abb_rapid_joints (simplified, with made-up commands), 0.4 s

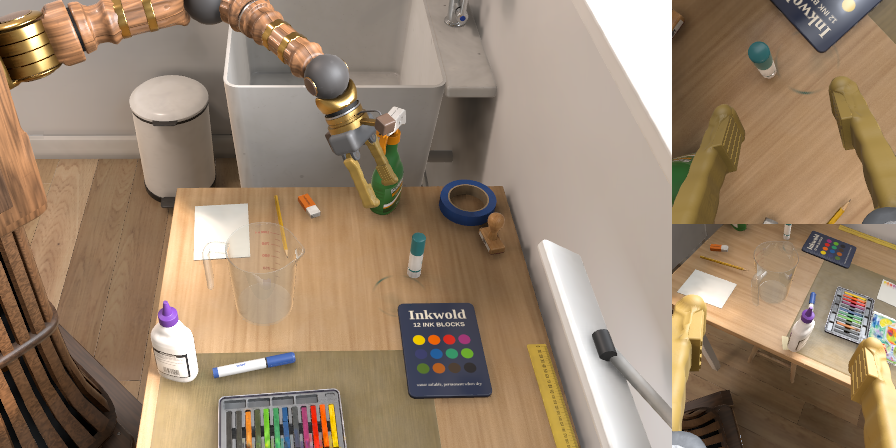R joints 136 52 74 132 104 29 30, 377 -29 399, 37 79 -49, 87 -48 -11, 100. L joints 111 67 64 77 90 53 29, 598 527 190, 55 6 -83, 26 -96 10, 62. Torso joints 329. Camera 1199 -274 1062, -47 54 -69, 74 68 3
T_ROB_R: MoveAbsJ [135.9,52.2,74.1,132.2,104.0,29.2,29.7], v10, fine, tool0;
T_ROB_R: g_MoveTo 100.0;
T_ROB_L: MoveAbsJ [111.3,66.8,64.0,76.8,89.6,52.6,28.6], v10, fine, tool0;
T_ROB_L: g_MoveTo 61.9;
Set_torso [329.0];

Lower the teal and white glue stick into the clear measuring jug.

T_ROB_R: MoveAbsJ [136.0,52.2,74.1,132.3,104.0,29.1,29.7], v10, fine, tool0;
T_ROB_L: MoveAbsJ [98.8,49.1,62.8,49.2,93.7,50.4,30.1], v300, fine, tool0;
